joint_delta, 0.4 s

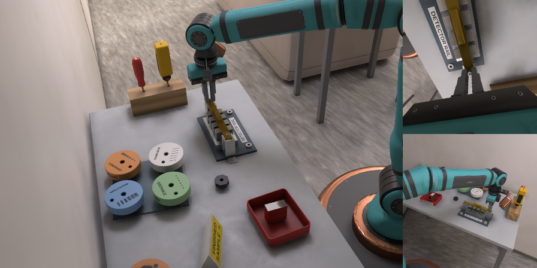R joints 51 2 100 0 77 58, 445 -483 929, 0 0 -100, 94 -33 0, 9. Camera 1033 424 1672, -40 -66 -63, -81 57 -9

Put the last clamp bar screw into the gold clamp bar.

R500502504500496500514
